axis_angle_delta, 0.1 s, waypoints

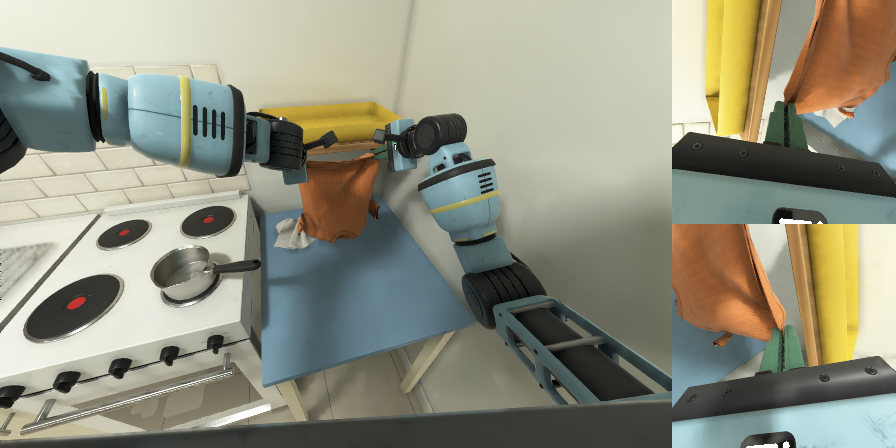R 691 -150 1198, 79 35 -51, 50 12 86, 4. L 644 63 1198, 85 -3 -53, -53 -11 -84, 3. Base. Head -3 40. Camera 100 -4 1449, 76 -4 -64, -5 -100 0

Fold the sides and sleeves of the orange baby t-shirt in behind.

right position: 0.8 0.2 -0.5; rotation: 0.60 -0.44 -0.67 0.7; gripper: 0.6
left position: 0.7 0.3 -0.6; rotation: 0.66 -0.08 -0.75 0.1; gripper: 0.0
base: 0.1 0.0 0.0
